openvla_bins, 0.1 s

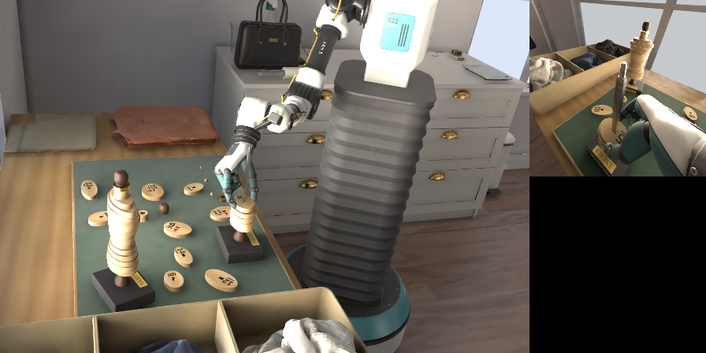R -53 56 1301, 23 97 8, -77 23 -60, 29, tips 16 15 124, 14 73 125, 7 46 63, -10 43 55, -22 42 50. Base. Camera 822, 11 -87 -47

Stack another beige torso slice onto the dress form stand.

128 128 128 128 128 128 73 128 122 129 127 134 129 128 128 128 128 128 128 128 128 128 128 128 128
